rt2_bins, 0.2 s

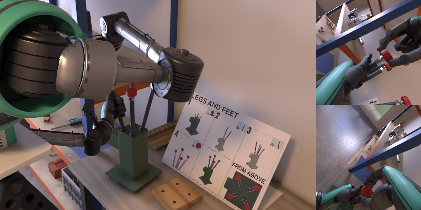R 421 83 396, 14 -16 -98, 17 98 -14, 25, tips 14 25 124, 23 65 125, 6 65 125, -11 43 56, -22 42 51. L 478 45 319, 95 -25 21, -28 -95 12, 0, tips 64 -98 77, 22 -48 75, 5 -46 68, -12 -47 71, -29 -52 78. Base. Camera -284 -741 897, 66 58 -48, 66 -75 1

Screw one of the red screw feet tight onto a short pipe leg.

0 128 128 128 141 118 50 229 128 128 128 128 128 128 128 128 128 128 128 128 128 128 128 128 128 128 128 128 128 255 128 128 128 128 129 127 128 128 126 128 128 126 128 129 127 128 128 128
